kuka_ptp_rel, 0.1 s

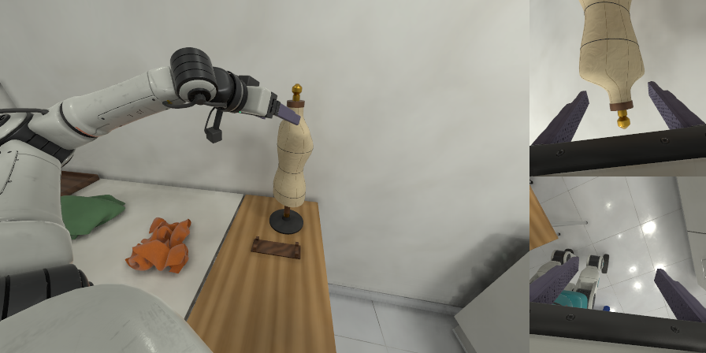R joints -15 130 44 111 134 -95 44, 344 -275 375, 0 0 -100, 0 -100 0, 128. L joints 147 77 -118 123 -116 62 54, 551 354 463, 93 3 -38, -3 100 1, 100. Torso joints 371. Base. Head 40 30. Camera 139 58 565, 66 55 -50, 64 -77 0

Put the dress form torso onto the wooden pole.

L: PTP_REL {A1 0.80, A2 1.94, A3 1.14, A4 2.33, A5 0.76, A6 2.03, A7 -0.36}
